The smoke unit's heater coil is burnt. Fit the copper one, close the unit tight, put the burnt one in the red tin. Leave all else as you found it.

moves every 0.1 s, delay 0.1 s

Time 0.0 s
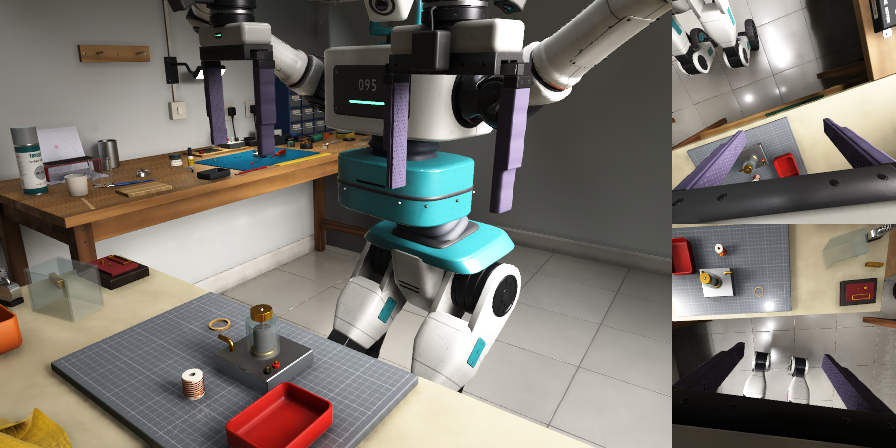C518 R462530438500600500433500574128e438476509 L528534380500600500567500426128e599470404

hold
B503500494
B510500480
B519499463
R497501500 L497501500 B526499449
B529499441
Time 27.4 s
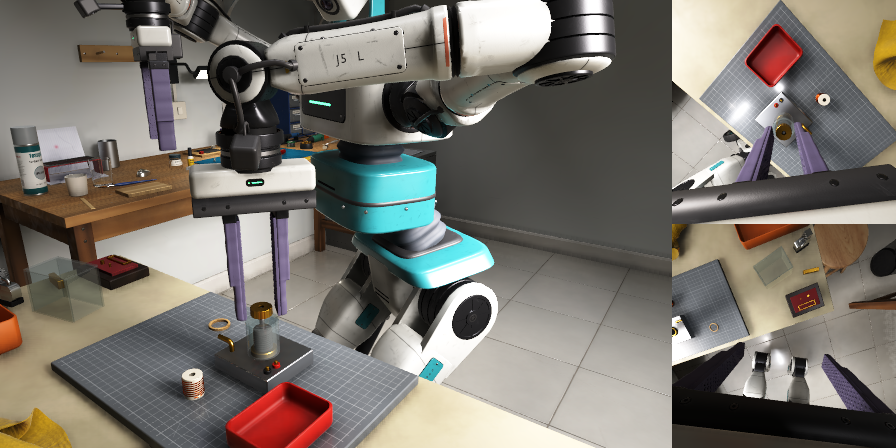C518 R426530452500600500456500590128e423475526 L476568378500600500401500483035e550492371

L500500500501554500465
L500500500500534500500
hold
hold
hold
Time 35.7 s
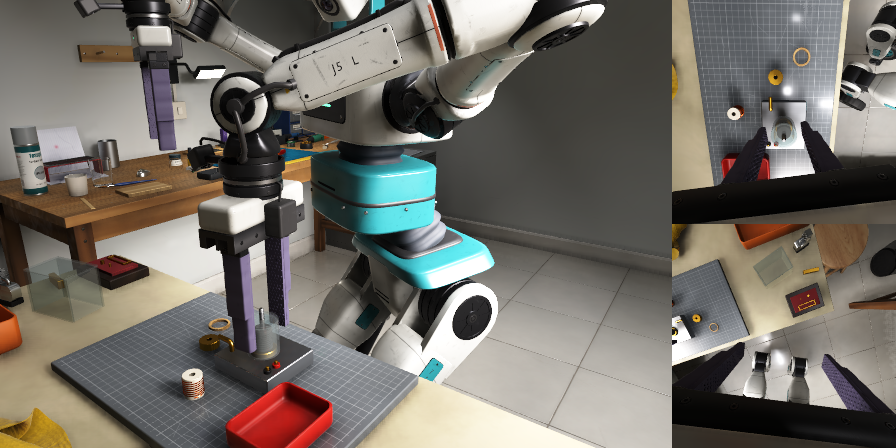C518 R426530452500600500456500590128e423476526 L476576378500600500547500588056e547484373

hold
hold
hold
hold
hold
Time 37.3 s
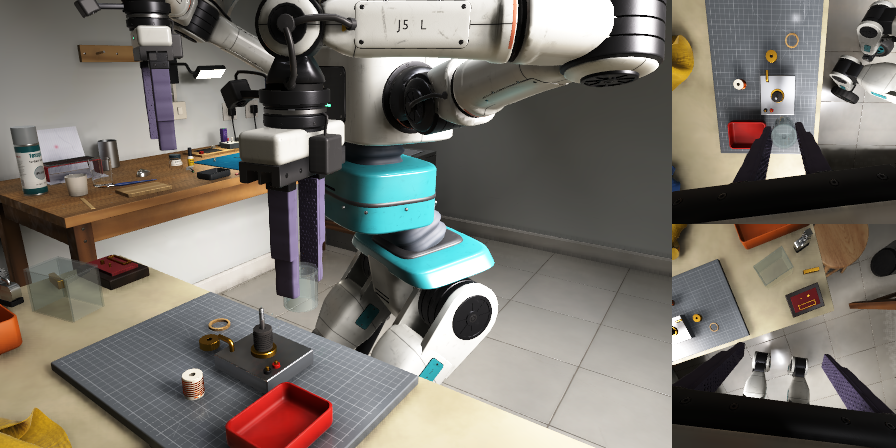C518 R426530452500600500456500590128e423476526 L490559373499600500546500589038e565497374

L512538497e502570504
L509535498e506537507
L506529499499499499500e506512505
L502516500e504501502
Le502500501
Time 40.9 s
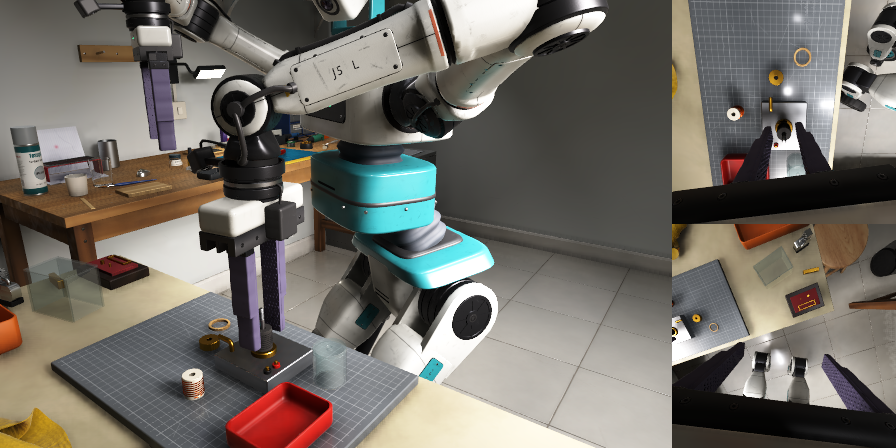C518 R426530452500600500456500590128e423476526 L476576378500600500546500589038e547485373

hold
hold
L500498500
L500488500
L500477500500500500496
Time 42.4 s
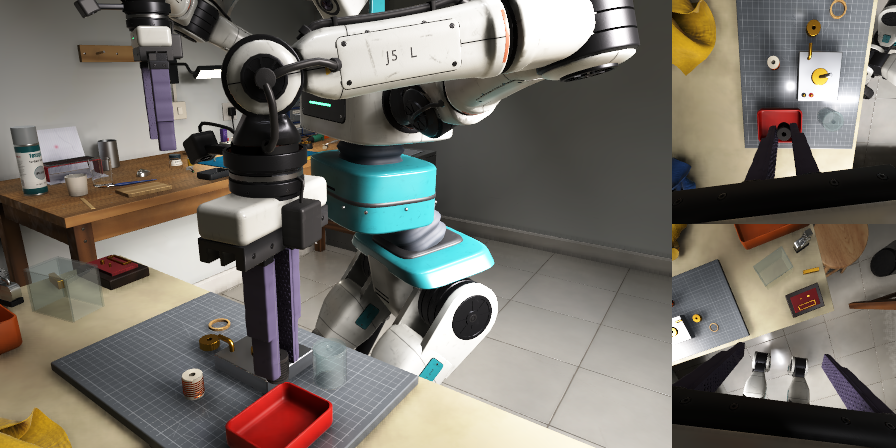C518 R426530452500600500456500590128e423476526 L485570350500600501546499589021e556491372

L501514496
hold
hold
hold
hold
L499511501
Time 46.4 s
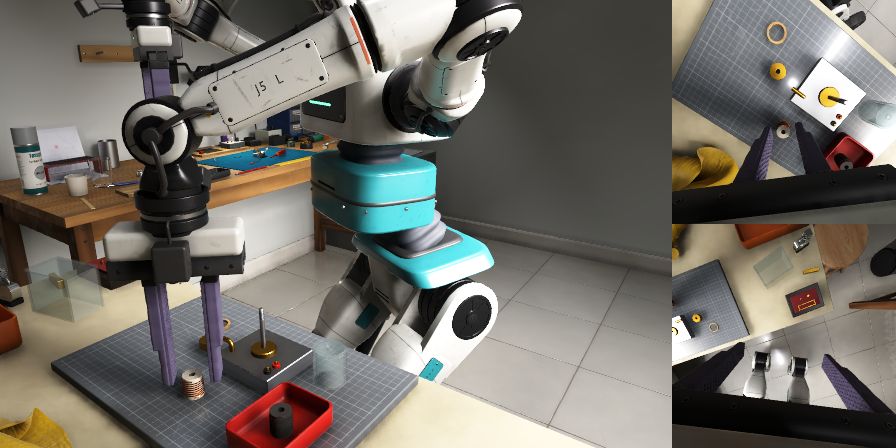C518 R426530452500600500456500590128e423475526 L459582364500600500599500513038e528486372

hold
hold
L500500500
L500498500500499500500
L501487501500492500500
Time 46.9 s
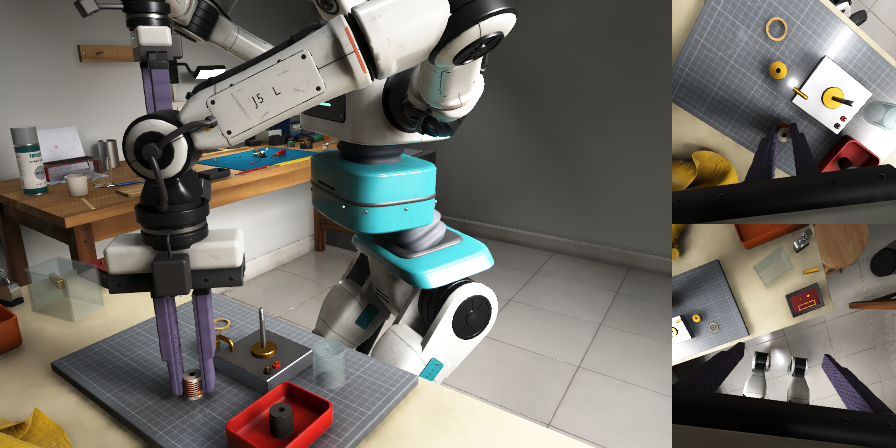C518 R426530452500600500456500590128e423475526 L459584364500600500599500513021e527487372

L503474502500483500496
L510462507500471500500
L518456513500462500500e527485504
L528462521500458500500
L534475526501459499500
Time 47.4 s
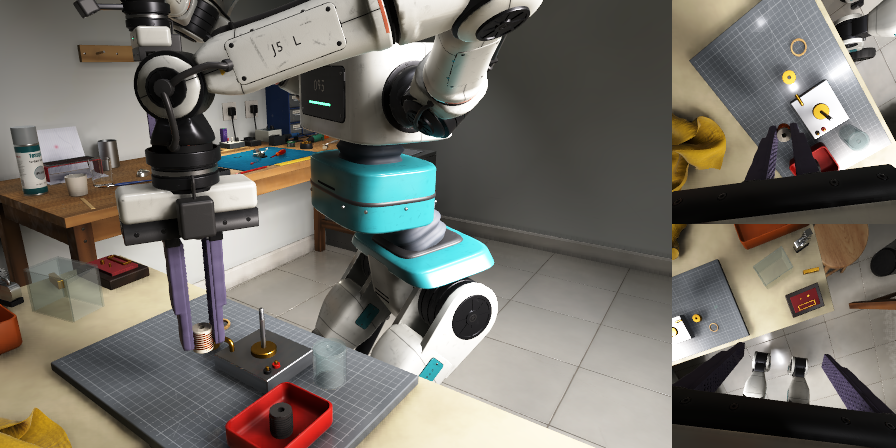C518 R426530452500600500456500590128e423475526 L463568368500600500585501553021e536481374

L530492523501467499500
L522504517501477499500
L512506509501488499500
hold
hold
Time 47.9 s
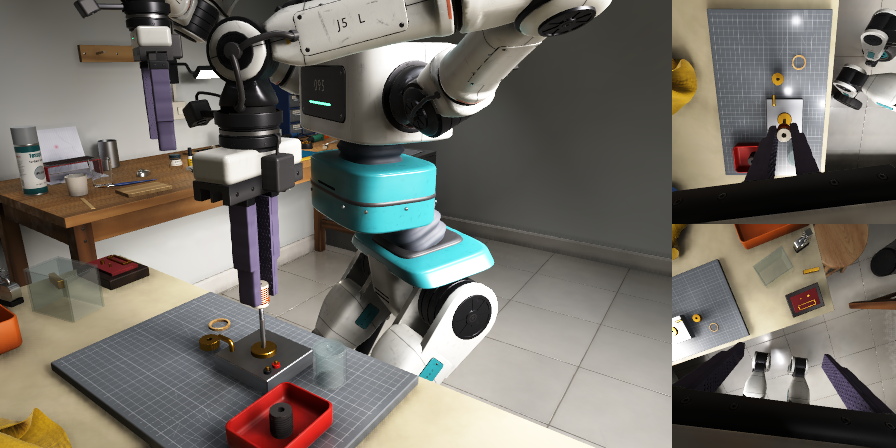C518 R426530452500600500456500590128e423475526 L476563378500600500547500589021e550481375

L500500500
hold
L500501500
L500503500
L500505500
L500506500
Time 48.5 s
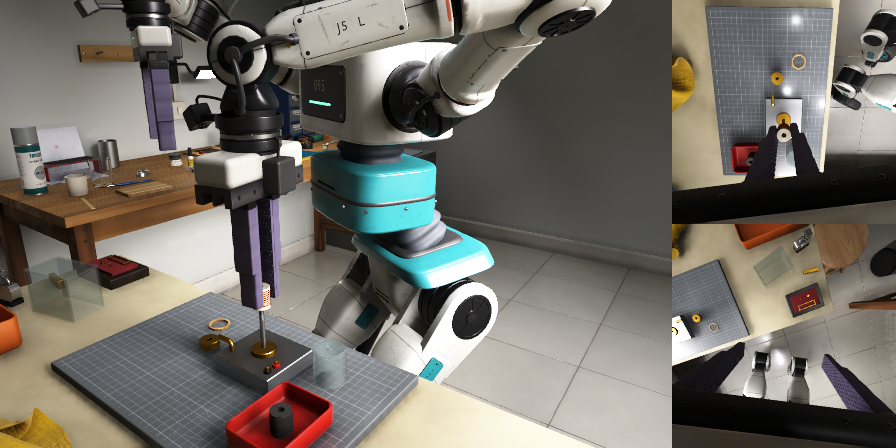C518 R426530452500600500456500590128e423475526 L476564378500600500546499589021e550481375

hold
hold
hold
hold
L500510500
L500520500
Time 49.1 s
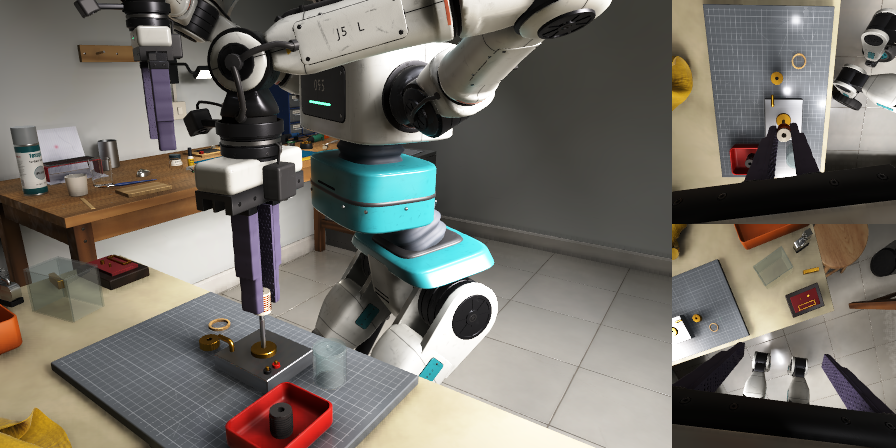C518 R426530452500600500456500590128e423475526 L476566378500600500546500589021e550481375

L500524500
L500524500
L500517500
L500509500499500500511
hold
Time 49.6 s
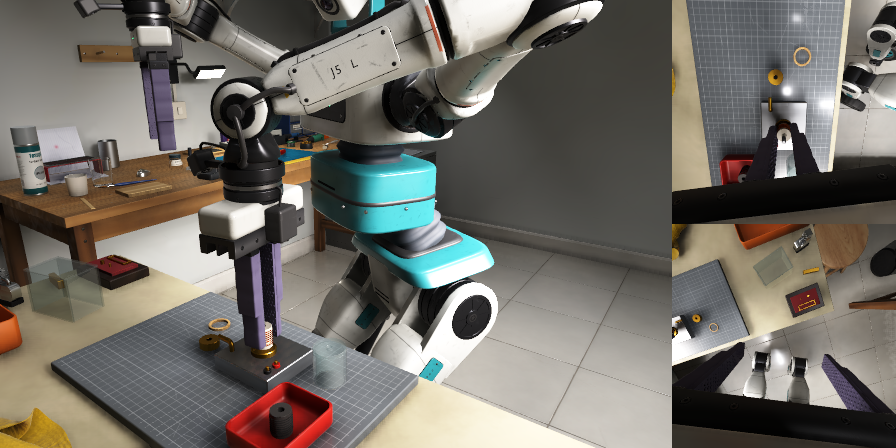C518 R426530452500600500456500590128e423475526 L476577378500600500546500589021e547483373

hold
hold
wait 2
L500499500
L500492500
L500483500
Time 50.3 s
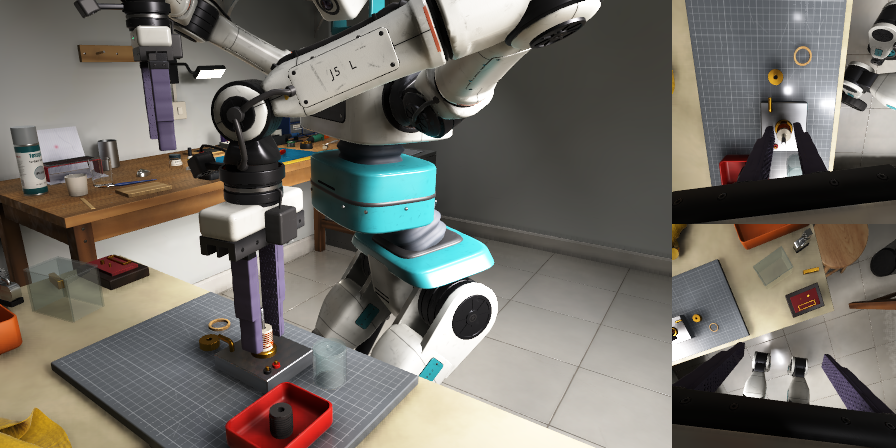C518 R426530452500600500456500590128e423475526 L476578378501600500546500589032e546483373

L499474500
L503470499500500500524
L518477493e527513500
L532489489e540531497
L530500489
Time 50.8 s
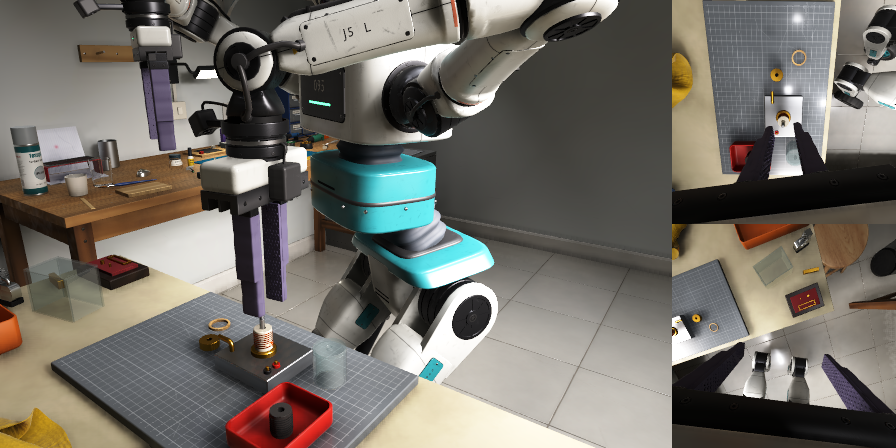C518 R426530452500600500456500590128e423476526 L480565377500600500546500589042e554484374

L522506492
L519509494500500499500
L517509495e512559496
L515511495e505574499
L514517495e504563505
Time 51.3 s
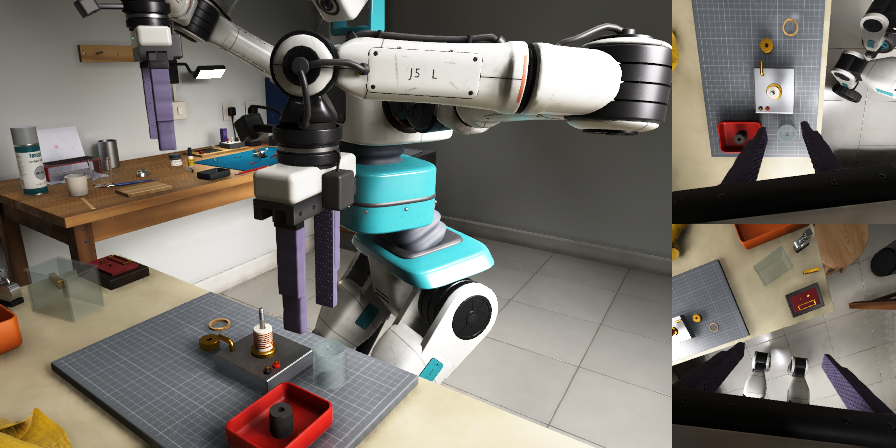C518 R426530452500600500456500590128e423475526 L492567373499600500547500588056e567509373

L510517496e504535506
L507510498e504513504
Le502502501
hold
hold
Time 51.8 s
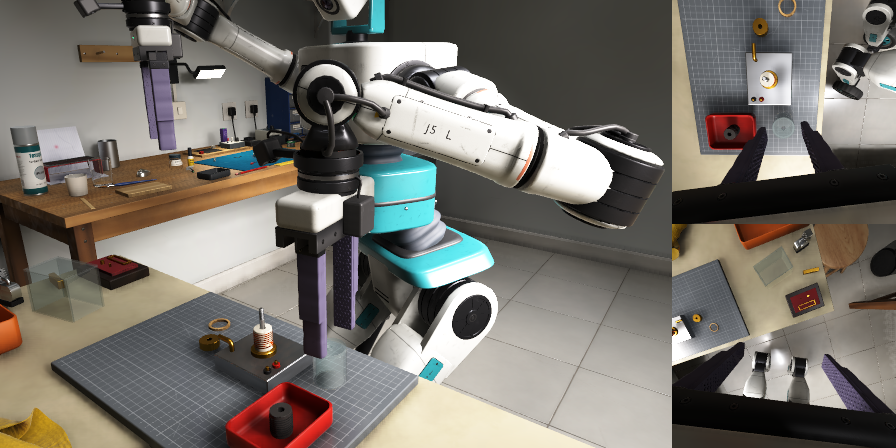C518 R426530452500600500456500590128e423475526 L497573371500600500547500589056e568528375

L500506500
L500511500e503500501
L500515500e504497501
L499515500e502499501
L499511500e501501501
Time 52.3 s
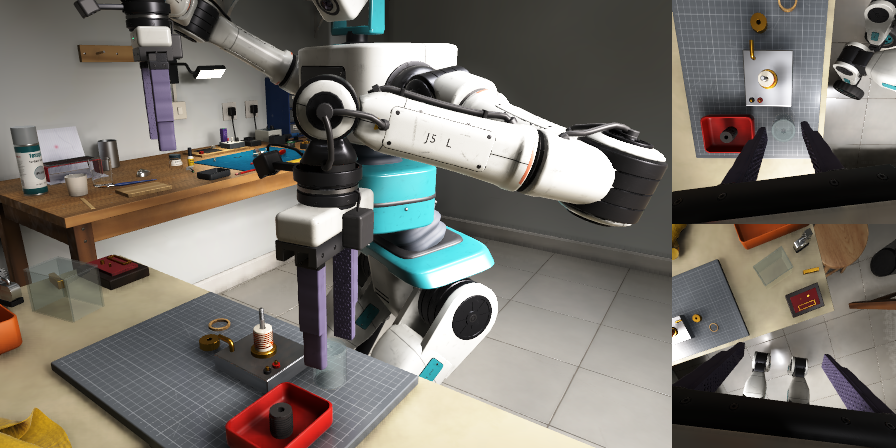C518 R426530452500600500456500590128e423476526 L497577371500600500546500589056e569528375

L500506500
hold
hold
hold
L499500500500500500480
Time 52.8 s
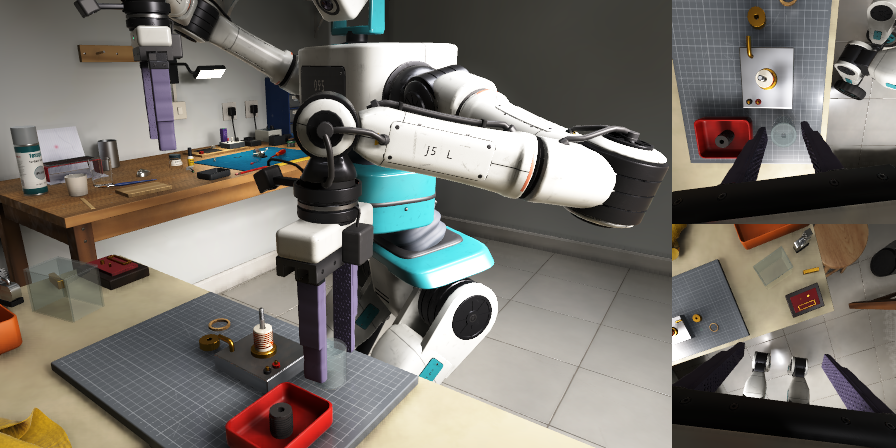C518 R426530452500600500456500590128e423475526 L497581371500600500546500589056e570528376

hold
hold
hold
L501500500500500500497
hold
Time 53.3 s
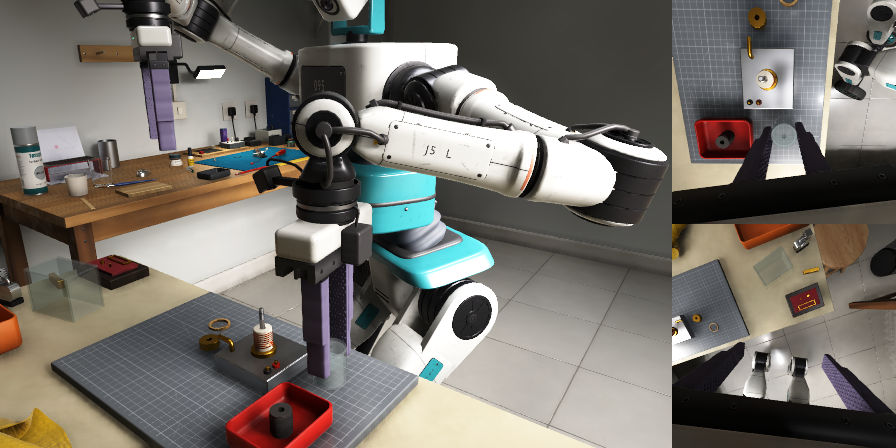C518 R426530452500600500456500590128e423476526 L496581371500600500546500589038e570528375

L500495500
L499485500
L497472500
L495461502
L490456504
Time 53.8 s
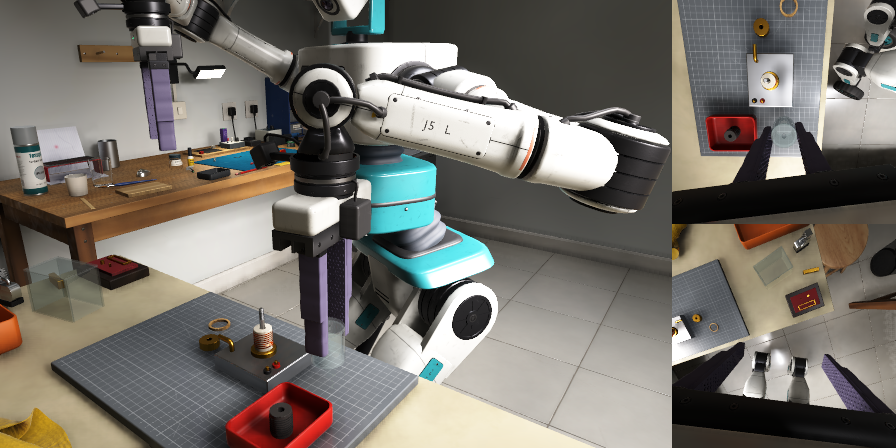C518 R426530452500600500456500590128e423476526 L496572371500600500546500589038e569524374

L482457506e489427498
L473469510e479427503
L463488514e467436506
L464503513e466458505
L475512509
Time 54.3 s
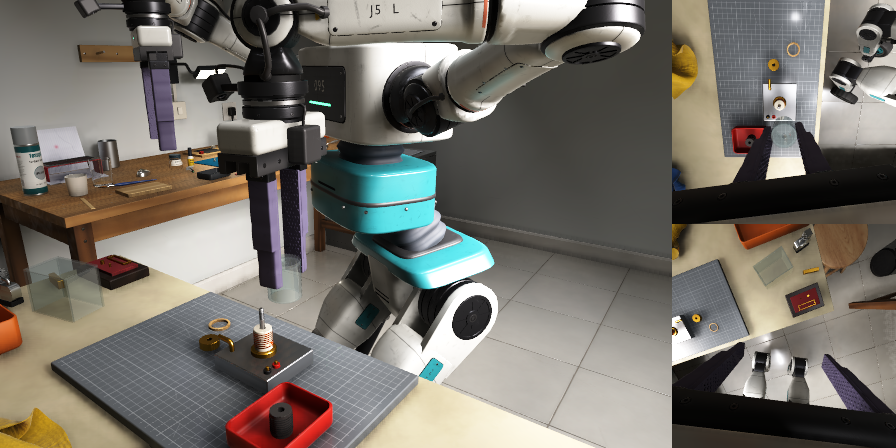C518 R426530452500600500456500590128e423476526 L482556376502600500546500589038e558487374

L487513504
L495507501
hold
hold
L500510500
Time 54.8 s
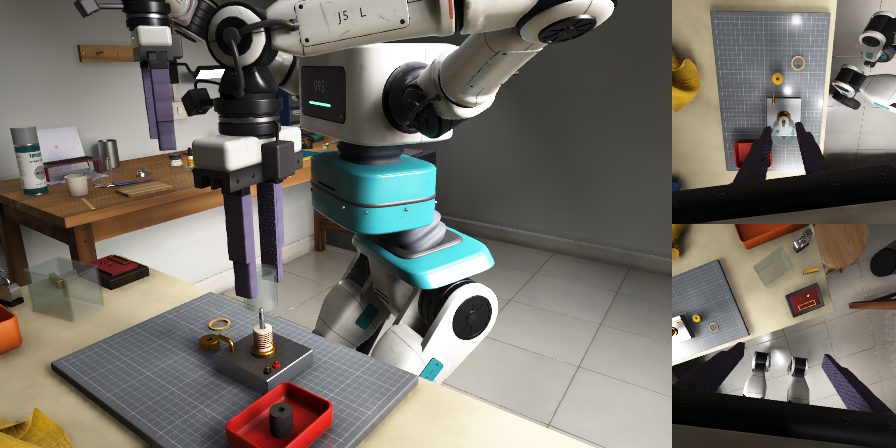C518 R426530452500600500456500590128e423476526 L476560378500600500546500589038e551482375

L500521500
L500527499
L500527499
L501520500
L501512500
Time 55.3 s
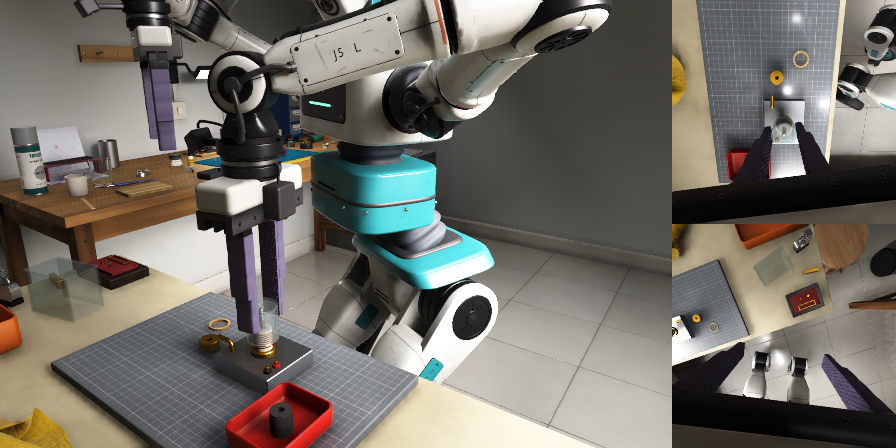C518 R426530452500600500456500590128e423476526 L476572378501600500546500589038e549484373

L500509500
L500508500
hold
hold
hold
L500502500
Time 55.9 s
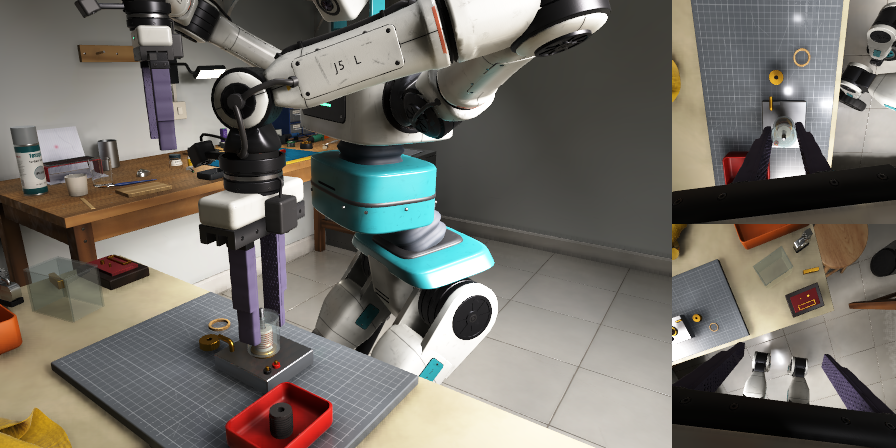C518 R426530452500600500456500590128e423476526 L476575378500600500547500588038e548485373

L499501500
L499502500
L500503500
L500502500
hold
hold
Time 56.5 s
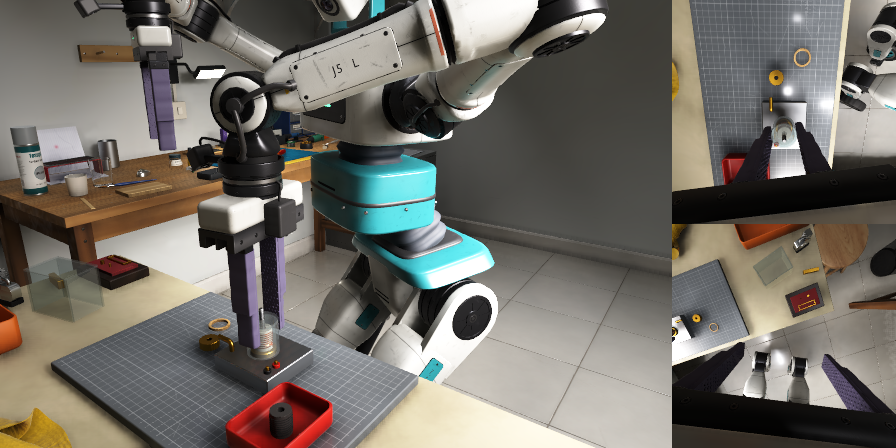C518 R426530452500600500456500590128e423476526 L476576378500600500546500589038e547485373

L500501500500500500511
hold
hold
hold
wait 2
L500496500
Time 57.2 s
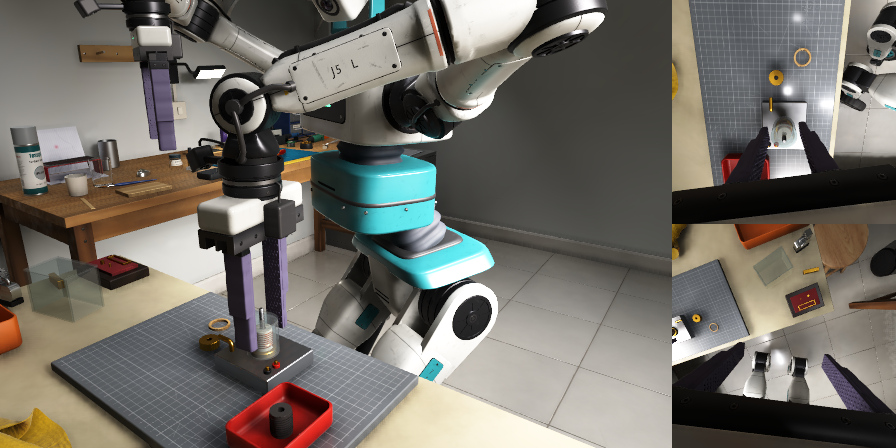C518 R426530452500600500456500590128e423476526 L476576378500600500546500589049e547485373

L500490500
L500482500
L500475500
L490478505500501500493
L472490515500502500500
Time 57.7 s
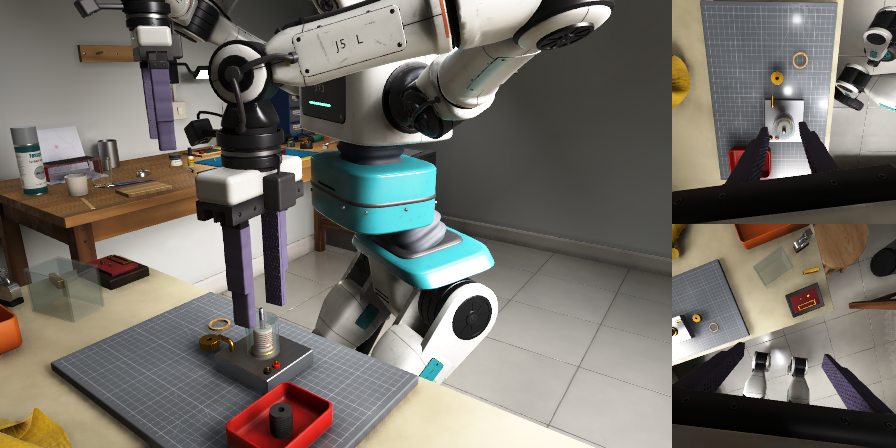C518 R426530452500600500456500590128e423476526 L476567378500600500547500589049e549484374

L461508521500503500500
L461525521500505500500
L471533515501505500500
L484533508501504501500e475511498
L493524503500503502500e489511496
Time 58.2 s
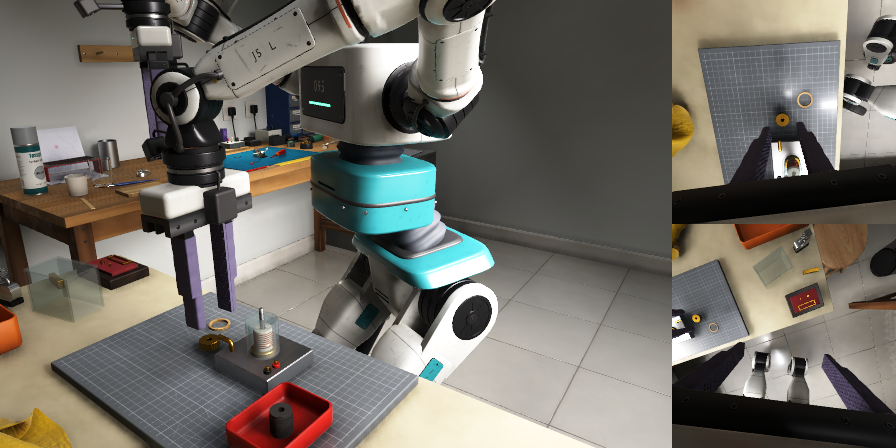C518 R426530452500600500456500590128e423476526 L458576387501600500553499585042e526477377

L498511501
hold
L501500500500500500500
hold
L500504500
L499510500
